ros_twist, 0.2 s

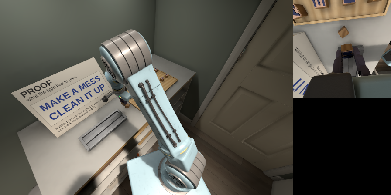R 504 161 88, 0 -1 -100, -80 -60 1, 25. Head -18 49. Camera 14 160 645, 63 -21 -75, -31 -95 0

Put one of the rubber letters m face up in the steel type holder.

twist: {linear: {x: -0.072, y: 0.178, z: 0.000}, angular: {x: -0.01, y: -0.01, z: -0.43}}
gripper: {position: 0.000}
head: {pan: 0.00, tilt: 0.00}
